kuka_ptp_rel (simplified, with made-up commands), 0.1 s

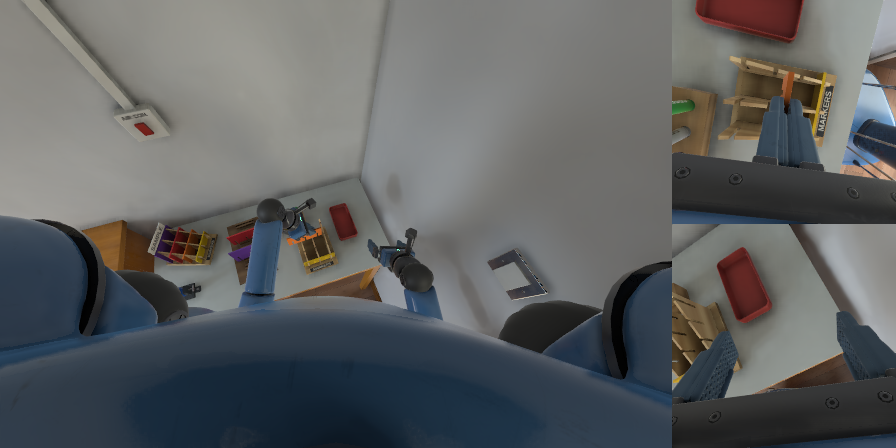R joints -11 -33 131 4 -55 -172, 376 -144 203, 66 19 -73, 10 -98 -16, 94. L joints -2 -8 117 22 -96 122, 418 119 183, 18 -38 -91, -91 -42 0, 4. Torso joints 819. Base. Camera 92 4 924, 44 3 -90, 7 -100 0

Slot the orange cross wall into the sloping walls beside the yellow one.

L: PTP_REL {A1 -2.09, A2 -0.47, A3 -0.63, A4 -0.52, A5 1.75, A6 1.47}
L: GRIP(0.0)
